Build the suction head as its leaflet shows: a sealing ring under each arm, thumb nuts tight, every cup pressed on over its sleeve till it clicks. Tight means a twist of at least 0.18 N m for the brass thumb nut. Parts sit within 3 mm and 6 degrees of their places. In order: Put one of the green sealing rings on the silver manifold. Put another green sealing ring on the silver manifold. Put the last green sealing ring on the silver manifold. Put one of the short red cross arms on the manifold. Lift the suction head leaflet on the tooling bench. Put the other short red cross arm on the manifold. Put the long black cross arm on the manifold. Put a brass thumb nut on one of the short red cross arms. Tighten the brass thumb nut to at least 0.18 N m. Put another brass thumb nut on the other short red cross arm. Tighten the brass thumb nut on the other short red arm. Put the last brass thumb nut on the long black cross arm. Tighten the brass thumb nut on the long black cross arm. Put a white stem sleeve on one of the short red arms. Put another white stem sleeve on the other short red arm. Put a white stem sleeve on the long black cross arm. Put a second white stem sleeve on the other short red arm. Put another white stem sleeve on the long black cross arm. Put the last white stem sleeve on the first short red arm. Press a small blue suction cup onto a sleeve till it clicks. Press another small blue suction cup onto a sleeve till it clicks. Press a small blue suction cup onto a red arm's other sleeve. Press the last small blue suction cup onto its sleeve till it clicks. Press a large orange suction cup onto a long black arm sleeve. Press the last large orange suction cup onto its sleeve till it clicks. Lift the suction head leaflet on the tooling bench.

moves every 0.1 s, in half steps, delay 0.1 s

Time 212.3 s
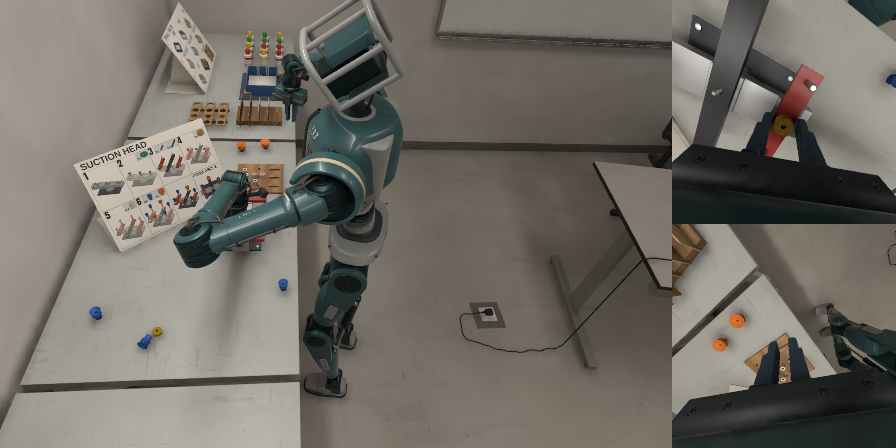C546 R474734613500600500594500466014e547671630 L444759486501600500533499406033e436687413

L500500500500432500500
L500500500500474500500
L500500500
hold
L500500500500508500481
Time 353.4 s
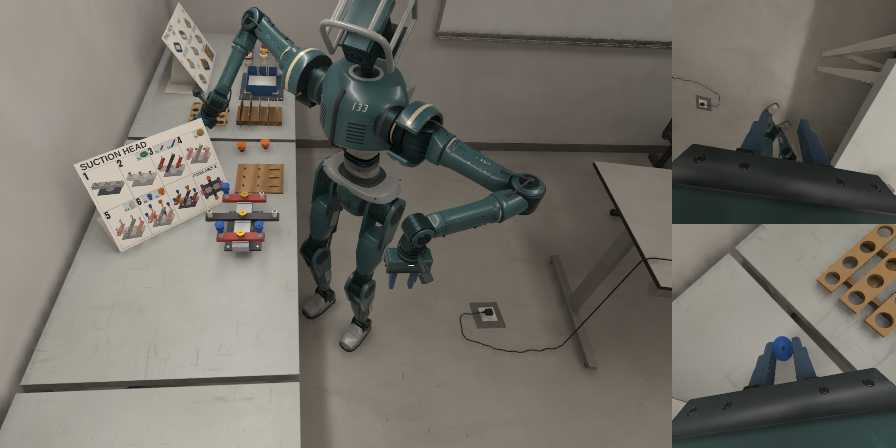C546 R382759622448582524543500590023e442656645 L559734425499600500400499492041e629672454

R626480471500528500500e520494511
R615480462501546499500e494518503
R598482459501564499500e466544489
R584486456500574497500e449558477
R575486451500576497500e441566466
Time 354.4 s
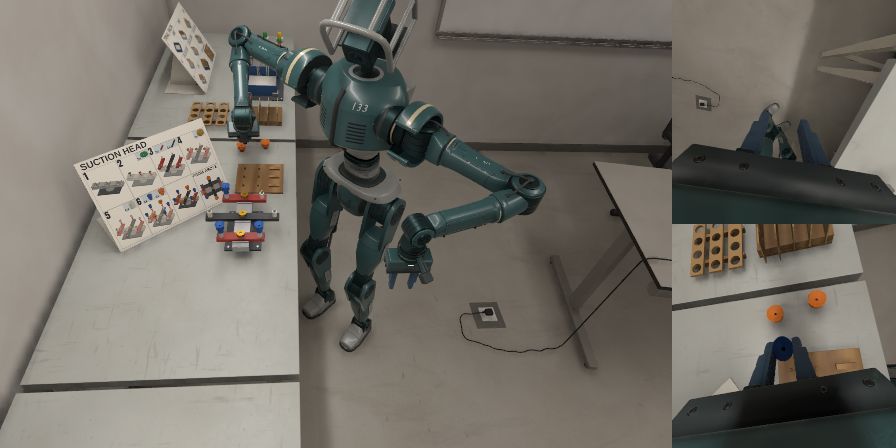C546 R430750600489582556598501518023e428672634 L559734425499600500400499492041e629672454

R551484404500576497500
R548484395500576497500
R546484390499576499500
R541484386499578499500
R538484380499578499500
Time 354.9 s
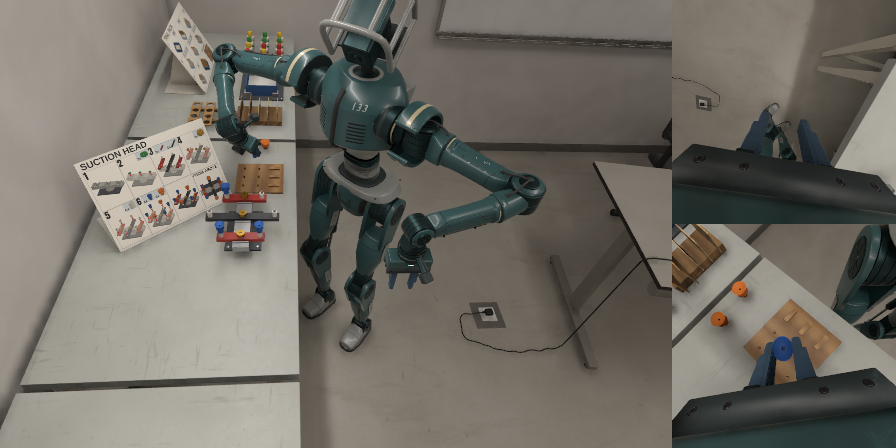C546 R444746575529582550586500450023e417680618 L559734425499600500400499492041e629672454

R533486377499570499500
R529490376500558500500e479516433
R524498388499542501500e482514431
R520510410497526500500e487516436
R511518438497514500500
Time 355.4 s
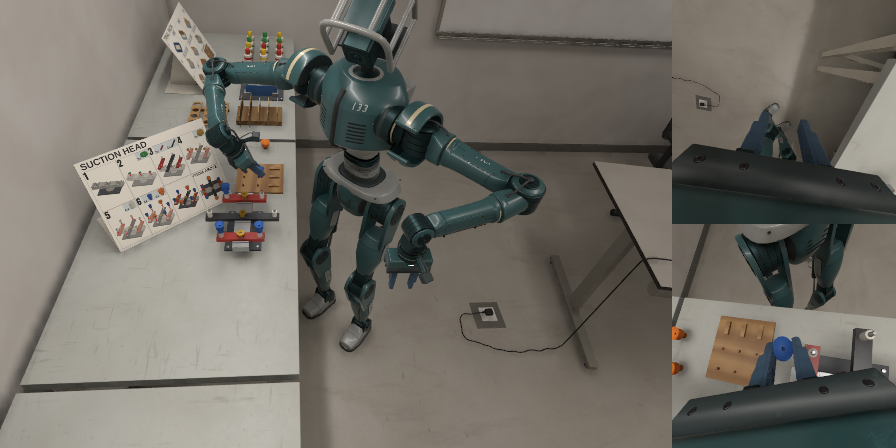C546 R454742541553582523539501408023e412685601 L559734425499600500400499492041e629672454

R504522467
R501518487
hold
hold
hold
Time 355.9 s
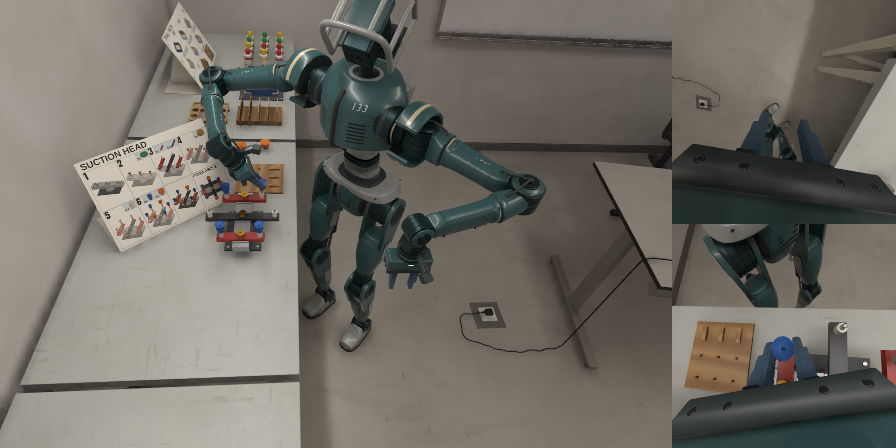C546 R456747532554582519533500406025e411688594 L559734425499600500400499492041e629672454

hold
R499502501
R497504506
R497506506
R500508503
R500510500
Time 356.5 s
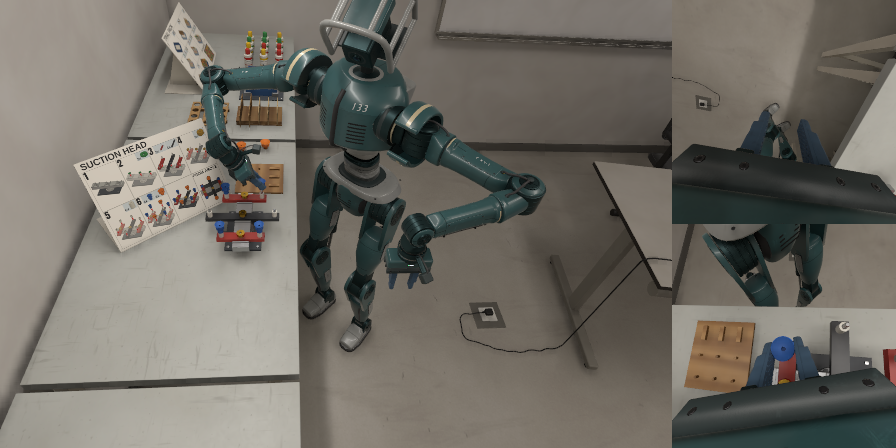C546 R456747532554582519533500406027e411688595 L559734425499600500400499492041e629672454

R500512500
R500512500
R500510500
R500510500
R500512500
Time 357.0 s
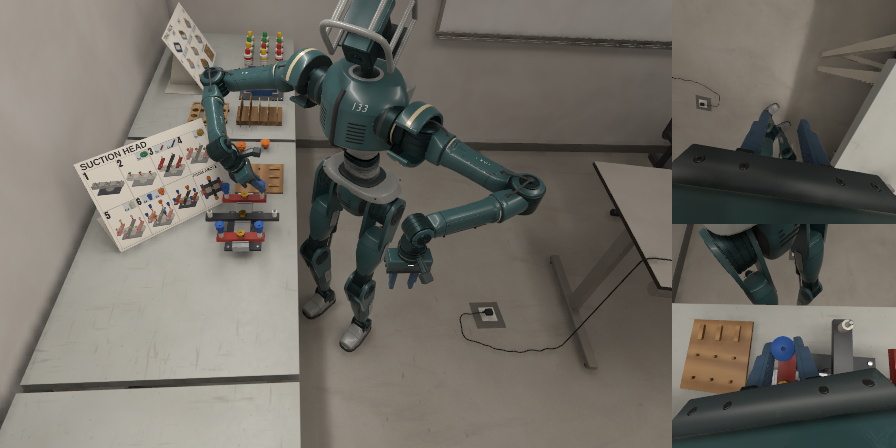C546 R456750533554582519533500406027e411689594 L559734425499600500400499492041e629672454

R500512500
R500510500
R500508500
R500512500
R500514500
